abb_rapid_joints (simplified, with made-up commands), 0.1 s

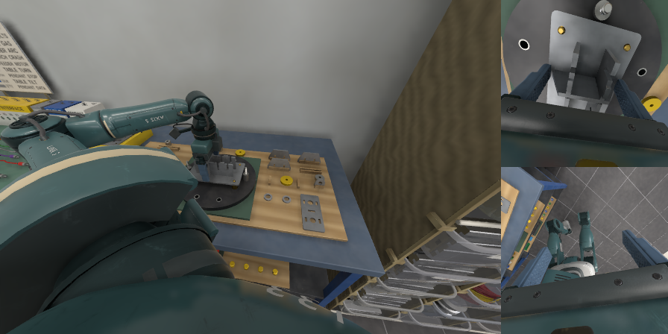R joints 124 46 -74 111 -49 116 -101, 303 -180 344, 0 0 -100, 0 -100 0, 110. L joints 95 108 -93 121 -90 93 -36, 269 480 75, 0 0 -100, 76 64 0, 99. Torso joints 351. Base. Head 49 40. Camera 85 64 439, 50 58 -64, 76 -65 0
T_ROB_R: MoveAbsJ [124.1,45.6,-73.7,111.4,-49.2,115.6,-101.0], v10, fine, tool0;
T_ROB_R: g_MoveTo 110.0;
T_ROB_L: MoveAbsJ [95.1,108.0,-92.6,121.4,-90.2,92.8,-36.4], v10, fine, tool0;
T_ROB_L: g_MoveTo 99.3;
Set_torso [351.4];
Set_base [0.0,0.0,0.0];
Set_head [49.1,39.9];

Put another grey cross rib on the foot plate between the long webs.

T_ROB_L: MoveAbsJ [95.4,108.0,-91.5,121.4,-89.5,94.0,-36.4], v50, fine, tool0;
T_ROB_L: g_MoveTo 104.5;
Set_base [-0.1,0.1,0.0];
